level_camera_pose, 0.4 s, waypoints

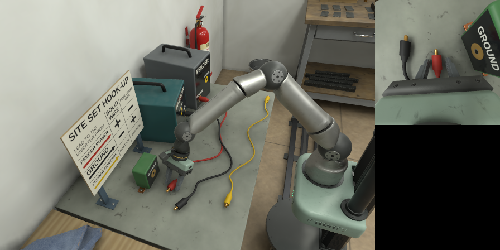R -119 840 591, -29 89 -35, -78 0 63, 42. Base. Camera 857, -5 67 74, 100 7 0
R470710398471589465422500563042 B500500500

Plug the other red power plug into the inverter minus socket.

R470710398472589465422500563002
